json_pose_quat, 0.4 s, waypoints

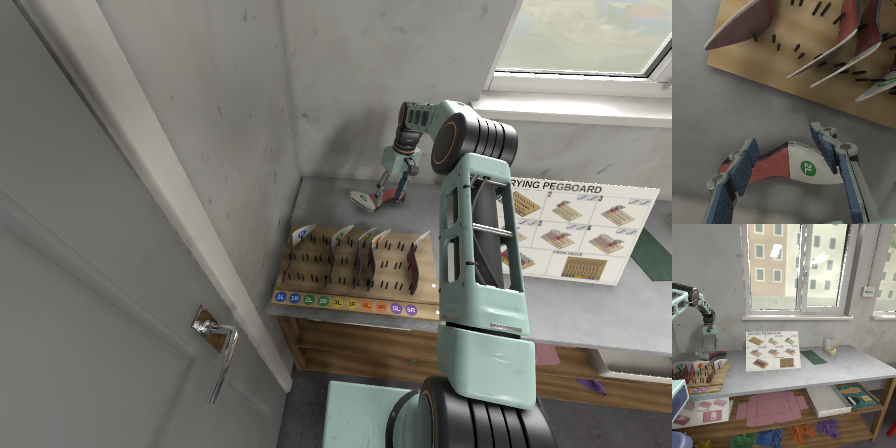R 691 34 129, -3 8 -100, -56 83 9, 74. Base. Head 6 49. Camera -2 143 762, 66 7 -75, 10 -99 0
{"arm": {"position": [0.691, 0.034, 0.129], "rotation": [0.002, 0.291, -0.956, -0.045], "gripper": 0.074}, "base": [0.000, 0.000, 0.000], "head": [0.101, 0.852]}

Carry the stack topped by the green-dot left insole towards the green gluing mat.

{"arm": {"position": [0.721, 0.032, 0.126], "rotation": [-0.031, 0.036, -0.999, 0.002]}, "head": [0.098, 0.850]}
